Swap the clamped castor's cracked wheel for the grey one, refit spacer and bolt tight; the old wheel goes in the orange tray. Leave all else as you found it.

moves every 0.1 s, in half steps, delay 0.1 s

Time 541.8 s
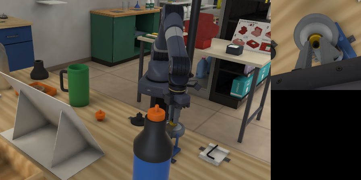C524 R545634483500600500560500420018e545541561

R500498502500396500500
R500498502500438500500
R500498502500478500500
hold
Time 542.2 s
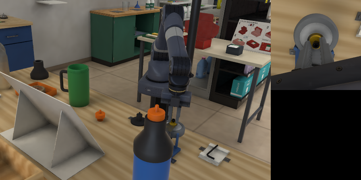C524 R545634483500600500597500478018e545541561

hold
R498498502500546500482
R498498502500592500500
R498498502500610500500
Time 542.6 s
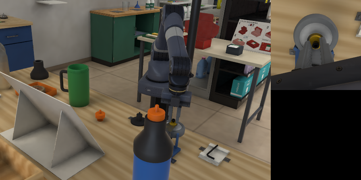C524 R545634483500600500594500466016e545541561

R498498502498610500500
R498498502500612500500
R498498502500610500500
R498498502500612502500
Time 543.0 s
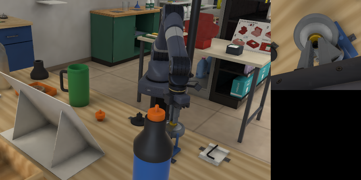C524 R545634483500600500539500408012e545541561

R498498502500612502500
R498498502500610500500
R498498502500610500500
R498498502500610500500
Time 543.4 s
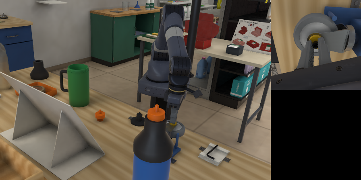C524 R545634483500600500457500410012e545541561

R498498502500610500500
R498498502500610502500
R498498502500610502500
R498498502500612500500
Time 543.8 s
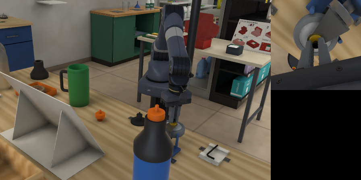C524 R545634483500600501404500470012e545541561

R498498502500610500500
R498498502500608500500
R498496502500610500500
R498496502500612502500
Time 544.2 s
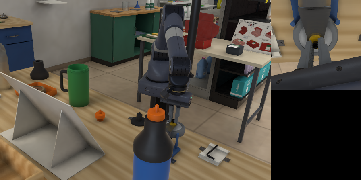C524 R546634483500600501414500550012e545541560

R498496502500610502500
R498496502500612500500
R498496502500610500500
R498496502500612502500
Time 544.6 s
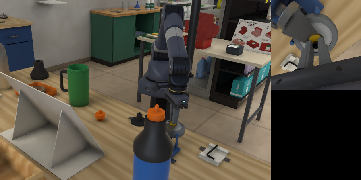C524 R546634483501600501480499598012e545541560

R498496502500610502500
R498496502500610500500
R498496502500610500500
R498496502500610500500
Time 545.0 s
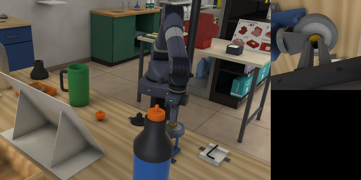C524 R546634483501600500559499581012e545541561

R498496502500604500500
R498496502500566500500
R498496502500522500500
hold
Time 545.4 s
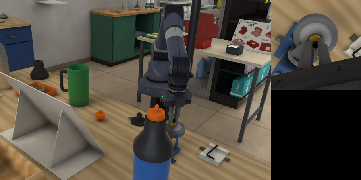C524 R546634483501600500597499524012e545541561

hold
R498496502500454500510
R498496502500408500506
R500498504500390500500
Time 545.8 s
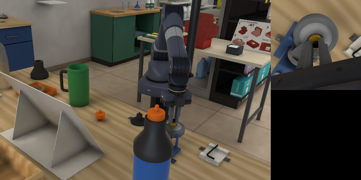C524 R545634483500600500593500536018e545541561

R500500504500390500500
R500498504500388498500
R498498502500388498500
R498498502500390500500
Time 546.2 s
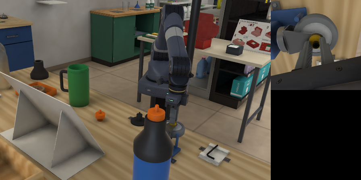C524 R546634483500600501537499593018e545541561

R498498504500390500500
R500498504500390498500
R500498502500390498500
R498498502500390500500
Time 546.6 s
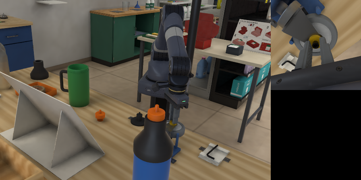C524 R545634483500600501455499589018e545541560

R498498502498388500500
R500498502500388498500
R500498502500390500500
R498500502500390500500
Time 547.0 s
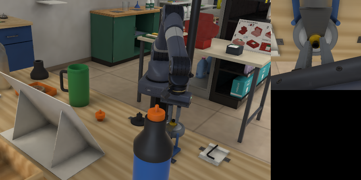C524 R545634483500600501404500527018e545541560

R498498502500390500500
R498498502500388498500
R500498502500388498500
R500498502500390500500
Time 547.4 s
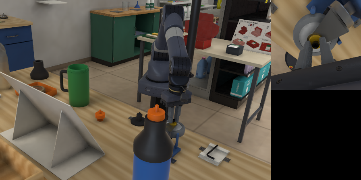C524 R545634483500600501415500447018e545541560

R500498502498390500500
R498498502498388498500
R498498504500390500500
R498498502500390500500
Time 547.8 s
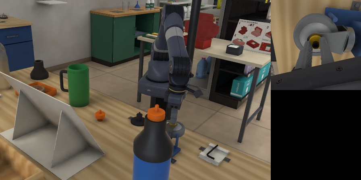C524 R545634483500600500482500402018e545541561

R500498502500390500500
R498498502500388498500
R500498502500390498500
R498498502498390500500
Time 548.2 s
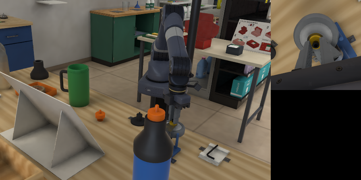C524 R545634483500600500561500421018e545541561

R500498504498396500500
R500496504500436500500
R500498502500478500500
hold
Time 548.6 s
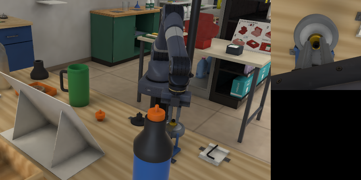C524 R545634483500600500597500477018e545541561

R498498502
R498498502500508500482
R498498502500546500500
R498498502500588500500
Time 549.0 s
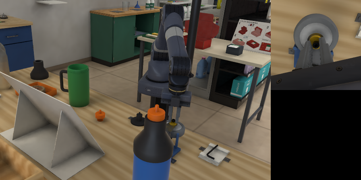C524 R545634483500600500597500477012e545541561

R498498502500606500500
R498498502500610500500
R498498502500610500500
R498498502500610502500
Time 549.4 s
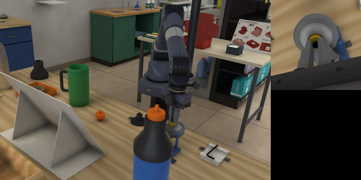C524 R545634483500600500557500417012e545541561

R498498502500612502500
R498498502500612500500
R498498502500610500500
R498498502500610500500
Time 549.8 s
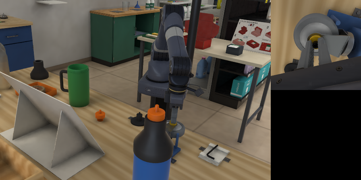C524 R545634483500600500477500403012e545541561

R498498502500610500500
R498496502500612500500
R498496502500610500500
R498496502502610500500
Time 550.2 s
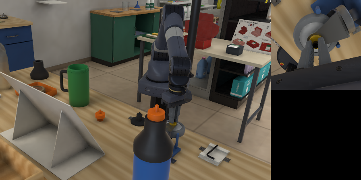C524 R545634483500600500413500451012e545541561

R498496502502610500500
R498496502500612502500
R498496502500612502500
R498496502500612502500
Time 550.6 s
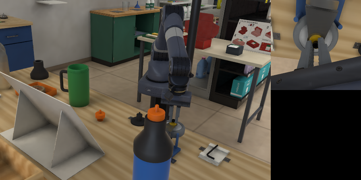C524 R545634483500600501405500532012e545541560

R498496502500610502500
R498496502500608502500
R498496502500610500500
R498496502500612500500
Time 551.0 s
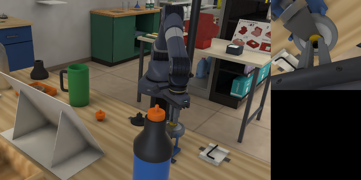C524 R546634483500600501460499591011e545541560

R498496502500612502500
R498496502500610502500
R498496502500610502500
R498496502500610500500
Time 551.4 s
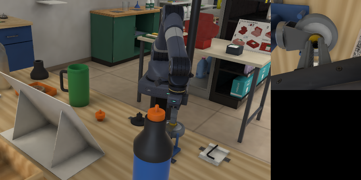C524 R546634483501600501542499591011e545541560

R498496502500610500500
R498496502500604500500
R498496502500564500500
R498496502500522500500
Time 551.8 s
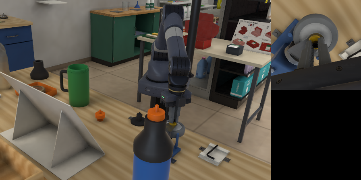C524 R546634483501600500595499532011e545541561

hold
hold
R498496502500454500510
R498496502500408500506
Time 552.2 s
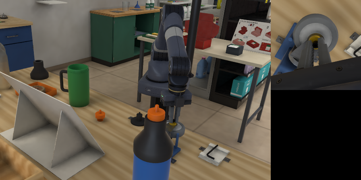C524 R546634483501600500597499523011e545541561

R498496504500390500500
R500500504500390500500
R500500504500390500500
R500498502500390498500
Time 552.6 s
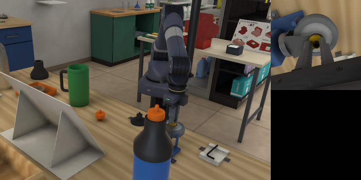C524 R545634483500600500555500583017e545541561

R500498502500388498500
R498498502500388500500
R498498504500390500500
R500498504500390498500
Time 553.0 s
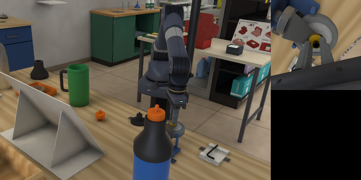C524 R545634483500600501475499597017e545541560

R500498502500390498500
R498498502500388500500
R498498502500390500500
R500498502500390498500
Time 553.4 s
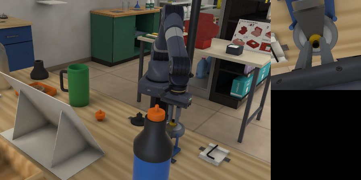C524 R545634483500600501411499546017e545541560

R500498502500390498500
R498498502498390500500
R498498502498390500500
R498498502500390500500
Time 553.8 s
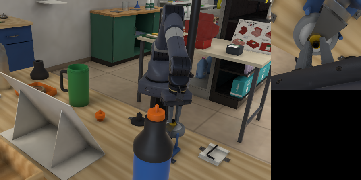C524 R545634483499600501406500466017e545541560

R498498502500390500500
R500498502500390498500
R500498504500388498500
R498498502500390500500
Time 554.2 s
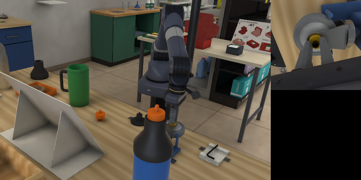C524 R545634483500600500462500407017e545541561

R498498502498390500500
R500498502500390500500
R500498502500390500500
R500498502500390498500
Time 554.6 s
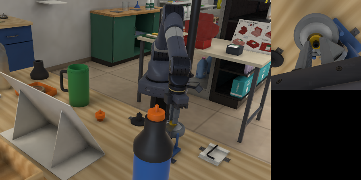C524 R545634483499600500543501410017e545541561

R498498504500390498500
R498498502498398500500
R498498502498436500500
hold
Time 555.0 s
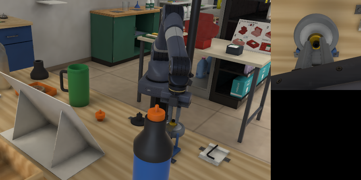C524 R545634483500600500595500469017e545541561

hold
R500498502500500500500
hold
R500498502500508500482
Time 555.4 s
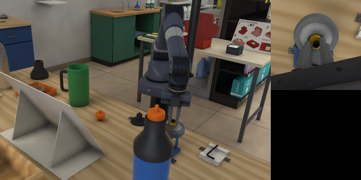C524 R545634483500600500598500479017e545541561

R498498502500546500500
R498498502500588500500
R498498502500608500500
R498498502500610500500
